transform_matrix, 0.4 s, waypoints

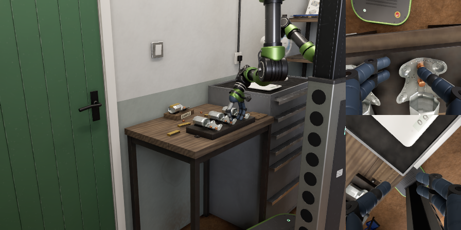R 406 -198 285, 0 0 -100, -52 -85 0, 39, tips 0 -29 145, 12 28 146, -12 28 146. L 302 172 57, 0 5 -100, -2 100 4, 42, tips 0 30 144, 12 -29 147, -12 -29 147. Base. Camera -890 1354 558, 80 -53 -28, -56 -83 -2
right matrix: 0.852 -0.524 0.000 0.406 -0.524 -0.852 0.004 -0.198 -0.002 -0.003 -1.000 0.285; gripper: 0.039; thumb: 0.000 -0.029 0.145; index: 0.012 0.028 0.146; middle: -0.012 0.028 0.146
left matrix: -1.000 -0.021 0.005 0.302 -0.021 0.999 0.045 0.172 -0.006 0.045 -0.999 0.057; gripper: 0.042; thumb: 0.000 0.030 0.144; index: 0.012 -0.029 0.147; middle: -0.012 -0.029 0.147
base: 0.000 0.000 0.000

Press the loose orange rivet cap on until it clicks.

right matrix: 0.852 -0.524 -0.002 0.408 -0.524 -0.852 0.003 -0.197 -0.003 -0.001 -1.000 0.285; index: 0.012 0.027 0.147; middle: -0.012 0.027 0.146
left matrix: -1.000 -0.013 0.003 0.302 -0.013 1.000 0.001 0.172 -0.003 0.001 -1.000 0.068; thumb: 0.000 0.030 0.148; index: 0.012 -0.029 0.146
base: 0.000 0.001 0.000
